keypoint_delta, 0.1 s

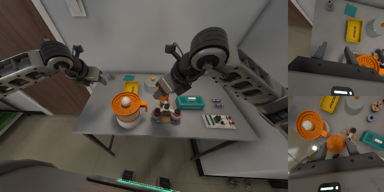R 72 273 257, -25 91 33, 80 0 60, 57. L -223 309 356, 6 87 49, 99 0 -12, 57. Base. Head 9 49. Camera 1316, 0 75 66, 100 0 0

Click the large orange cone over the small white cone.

R448488504509500507487500494 L500500500500500500500500500 B500500500
